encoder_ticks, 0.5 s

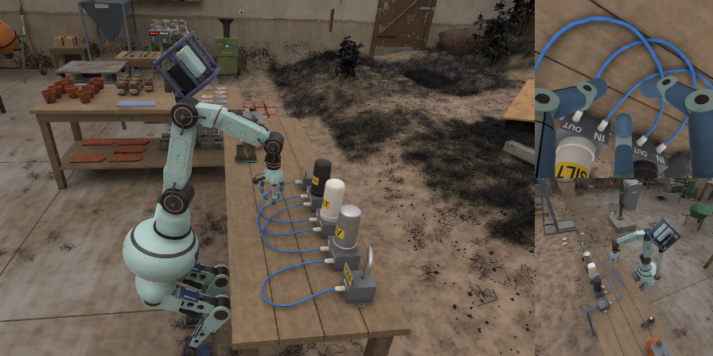R joints 13 -9 109 4 66 -104, 365 -71 198, 2 1 -100, 0 100 1, 37, tips 0 -26 147, 23 13 146, -23 13 147. Torso joints 93. Base. Camera 155 -1310 1015, 13 86 -50, 99 -12 4
2194,1948,3287,2092,2801,865,37,0,-26,147,23,13,146,-23,13,147,93,0,0,2048

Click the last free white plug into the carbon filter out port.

2338,1906,3285,2114,2872,727,37,0,-26,147,23,13,146,-23,14,147,93,0,0,2048
